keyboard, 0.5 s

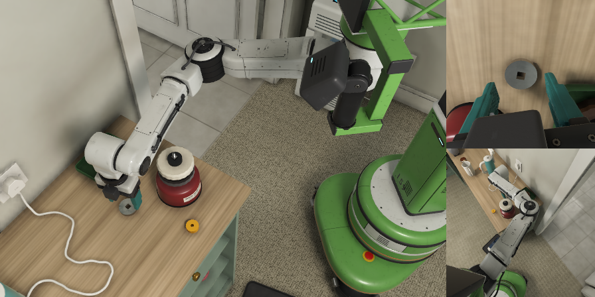R -261 1027 545, 0 100 0, -95 1 32, 63. Base. Camera 1080, 0 82 57, 100 0 0

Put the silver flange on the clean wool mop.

> f11
